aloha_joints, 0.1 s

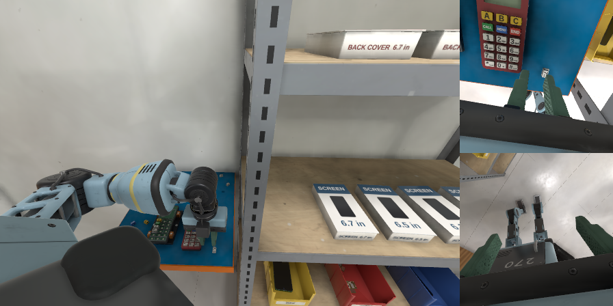R joints 121 31 -52 129 -52 115 -69, 264 -141 357, 0 -1 -100, 0 -100 1, 110. L joints 62 66 -52 127 -109 94 -91, 366 311 46, 0 -1 -100, 56 -83 1, 23. Torso joints 457. Base. Head 39 32. Camera 153 56 546, 66 54 -52, 63 -78 0
[1.075, 1.151, -0.907, 2.223, -1.895, 1.640, -1.596, 0.21, 2.109, 0.534, -0.908, 2.253, -0.910, 2.016, -1.213, 1.00, 0.457, 0.000, 0.000, 0.000, 0.681, 0.550]

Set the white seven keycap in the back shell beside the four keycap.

[1.075, 1.088, -0.933, 2.196, -1.941, 1.649, -1.582, 0.21, 2.109, 0.534, -0.908, 2.254, -0.910, 2.015, -1.212, 1.00, 0.457, 0.000, 0.000, 0.000, 0.680, 0.550]
